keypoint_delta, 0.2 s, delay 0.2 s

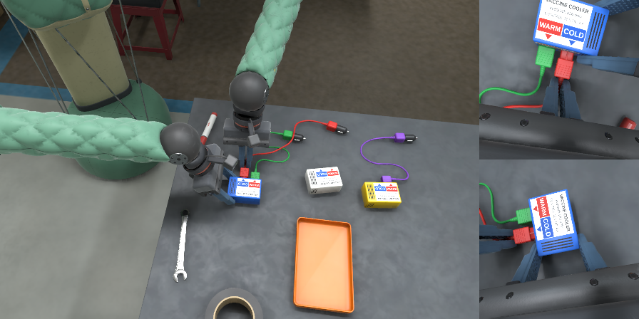R -19 811 425, 50 87 -5, -10 0 -99, 55. L 18 814 501, -2 95 -32, -100 0 9, 5. Camera 831, 0 85 53, 100 0 0

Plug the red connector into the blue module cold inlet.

R500500502500500490502500510 L500500496504500499494500500
